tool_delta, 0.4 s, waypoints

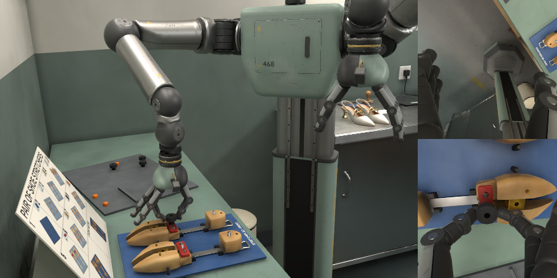R -124 509 1000, -5 100 -2, -95 -6 -32, 23, tips 0 -22 144, 23 95 136, 0 19 146, -23 97 134. L 288 222 781, 0 100 0, -89 0 45, 126, tips 0 76 145, 23 -74 147, 0 -74 147, -23 -74 147. Base. Camera 1429, -1 29 96, 100 4 0

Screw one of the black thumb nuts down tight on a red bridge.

R500499500500494604485t500520492i500496503m500468485r500491506 L500500500500500500500 B500500500
